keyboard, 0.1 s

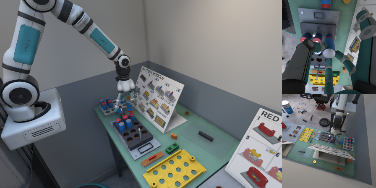R -123 493 793, 0 100 0, 95 0 -33, 26, tips 0 -20 147, 89 -29 145, 13 18 146, -12 17 147, -100 -33 140. Base. Camera 656, -5 49 87, 100 10 0

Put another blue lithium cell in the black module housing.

> d6 f4 s13 x15
